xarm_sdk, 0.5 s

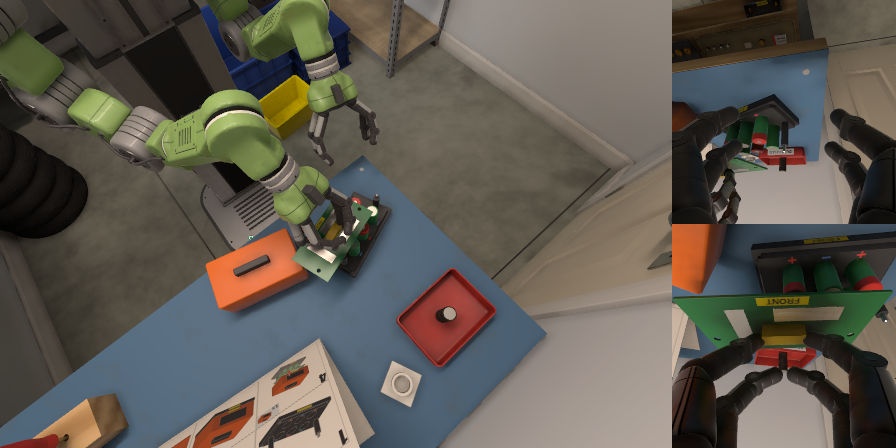R 583 57 136, 54 19 -82, -34 94 0, 35, tips 18 -25 147, 18 26 147, -18 10 142, -18 -9 142. L 431 198 106, 55 -11 -83, 17 98 -1, 86, tips 18 51 147, 18 -51 147, -18 -51 147, -18 51 147. Base. Camera 754 -31 675, -32 17 -93, 61 79 -7
right.set_servo_cartesian([582.7, 57.2, 135.6, -179.8, 35.1, -159.8])
right.set_gripper_position(233)
right.move_thumb(18.3, -24.8, 146.7)
right.move_index(18.4, 25.7, 146.6)
right.move_middle(-18.4, 10.0, 141.9)
right.move_ring(-18.4, -9.4, 141.8)
left.set_servo_cartesian([431.0, 198.0, 106.1, -179.2, 33.9, 170.4])
left.set_gripper_position(578)
left.move_thumb(18.4, 51.2, 146.6)
left.move_index(18.4, -50.5, 146.7)
left.move_middle(-18.4, -50.8, 146.6)
left.move_ring(-18.4, 51.0, 146.6)
base.move(0.0, 0.0, 0.0)

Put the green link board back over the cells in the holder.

right.set_servo_cartesian([576.2, 113.6, 128.0, -180.1, 35.0, -157.3])
right.set_gripper_position(131)
right.move_thumb(18.3, -11.7, 142.6)
right.move_index(18.4, 6.6, 140.6)
right.move_middle(-18.4, 8.5, 141.3)
right.move_ring(-18.4, -7.9, 141.2)
left.set_servo_cartesian([430.8, 198.2, 105.9, -179.2, 33.9, 170.4])
left.set_gripper_position(581)
left.move_thumb(18.4, 51.4, 146.6)
left.move_index(18.4, -51.1, 146.7)
left.move_middle(-18.4, -51.1, 146.5)
left.move_ring(-18.4, 51.4, 146.6)
base.move(0.0, 0.1, 0.0)
